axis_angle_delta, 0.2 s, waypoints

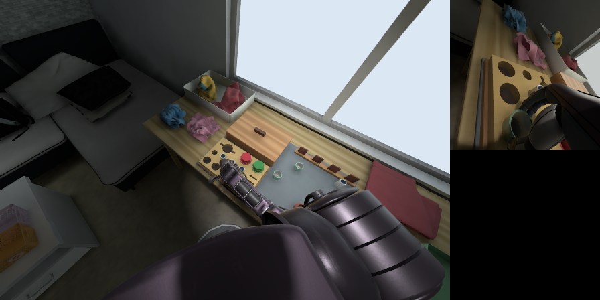R 418 -134 805, -1 -3 -100, 98 -18 -1, 36, tips 13 13 104, 20 61 105, 6 61 105, -8 35 47, -18 35 43. Base. Head -21 57. Camera 115 -26 1510, 50 -19 -84, -35 -94 0

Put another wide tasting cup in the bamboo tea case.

position: 0.1 -0.1 -0.6; rotation: 0.89 -0.44 -0.12 0.2; gripper: 2.1; thumb: 0.1 1.6 -0.3; index: -0.1 -0.8 -0.2; middle: 0.0 -0.8 -0.2; ring: 0.0 0.0 0.0; little: 0.0 0.0 0.1
base: 0.0 0.0 0.0
head: 0.1 0.0
